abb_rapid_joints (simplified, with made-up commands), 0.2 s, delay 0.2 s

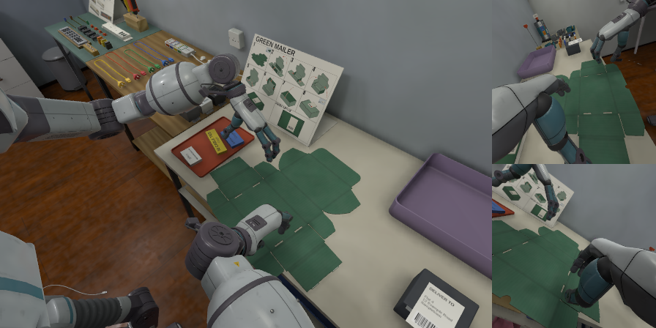R joints 73 55 -93 140 -2 -81 89, 501 -108 95, 23 3 -97, 97 9 23, 42, tips 21 27 153, 30 89 154, 6 89 154. L joints 54 38 -30 104 77 -87 -26, 625 158 133, -22 -2 -98, -36 93 6, 119, tips 21 30 142, 30 -146 144, 6 -146 144. Torso joints 487. Base. Camera 295 -381 778, 33 57 -75, 81 -58 -7
T_ROB_R: MoveAbsJ [73.0,54.8,-92.8,140.1,-1.8,-81.2,88.6], v10, fine, tool0;
T_ROB_R: g_MoveTo 41.7;
T_ROB_R: Set_thumb [21.5,26.9,153.0];
T_ROB_R: Set_index [29.7,88.7,154.2];
T_ROB_R: Set_middle [5.8,89.4,154.3];
T_ROB_L: MoveAbsJ [53.7,38.1,-29.8,104.0,76.6,-86.9,-25.8], v10, fine, tool0;
T_ROB_L: g_MoveTo 119.0;
T_ROB_L: Set_thumb [21.4,29.9,142.0];
T_ROB_L: Set_index [29.8,-145.7,143.6];
T_ROB_L: Set_middle [5.7,-146.4,143.8];
Set_torso [487.1];
Set_base [0.0,0.0,0.0];

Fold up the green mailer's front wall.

T_ROB_R: MoveAbsJ [57.8,51.3,-103.2,134.7,-44.6,-86.0,99.6], v400, fine, tool0;
T_ROB_R: g_MoveTo 43.7;
T_ROB_R: Set_thumb [21.5,25.7,153.2];
T_ROB_R: Set_index [29.7,90.2,153.9];
T_ROB_R: Set_middle [6.0,90.1,154.0];
T_ROB_L: MoveAbsJ [62.1,26.1,-37.2,84.8,80.9,-93.1,-36.0], v400, fine, tool0;
T_ROB_L: Set_thumb [21.4,30.2,141.9];
T_ROB_L: Set_index [29.7,-145.6,143.6];
Set_base [-0.1,-0.1,0.0];
